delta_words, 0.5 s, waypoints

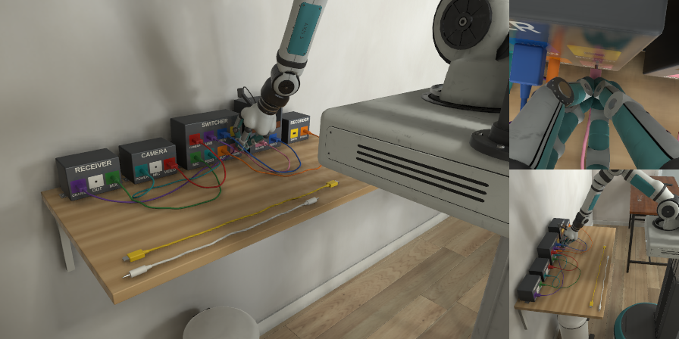R -30 363 1084, -44 83 35, 88 48 -4, 8, tips 0 -10 148, 8 -2 151, 14 7 152, 2 9 150, -8 1 149. Base. Camera 1336, 0 38 93, 100 -1 0

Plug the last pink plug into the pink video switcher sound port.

R down 1 near 1 ccw 1 tipleft 1 close 8t500497498i504505498m498497496r497498498l496497499 B500500500
